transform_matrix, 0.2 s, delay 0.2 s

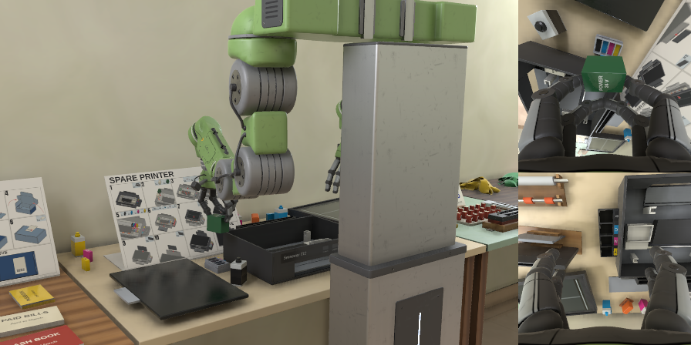R 466 -408 213, 0 0 -100, 0 100 0, 126, tips 18 -74 147, 18 74 147, -18 74 147, -18 -74 147. L 535 30 165, 5 -23 -97, 95 30 -3, 49, tips 19 31 146, 18 -34 146, -18 -5 139, -18 5 139. Base. Camera -845 832 567, 82 -55 -17, -56 -83 0
right matrix: -1.000 0.000 -0.003 0.466 0.000 1.000 -0.001 -0.408 0.003 -0.001 -1.000 0.213; gripper: 0.126; thumb: 0.018 -0.074 0.147; index: 0.018 0.074 0.147; middle: -0.018 0.074 0.147; ring: -0.018 -0.074 0.147
left matrix: -0.295 0.954 0.046 0.535 0.927 0.298 -0.230 0.030 -0.233 -0.025 -0.972 0.165; gripper: 0.049; thumb: 0.019 0.031 0.146; index: 0.018 -0.034 0.146; middle: -0.018 -0.005 0.139; ring: -0.018 0.005 0.139
base: 0.000 0.000 0.000

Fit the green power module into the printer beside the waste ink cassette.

right matrix: -1.000 0.000 -0.002 0.466 0.000 1.000 -0.001 -0.408 0.002 -0.001 -1.000 0.213
left matrix: -0.040 0.999 -0.010 0.505 0.958 0.035 -0.286 -0.043 -0.286 -0.021 -0.958 0.161; gripper: 0.034; thumb: 0.019 -0.006 0.130; index: 0.018 0.019 0.121; middle: -0.018 0.015 0.128; ring: -0.018 -0.015 0.127
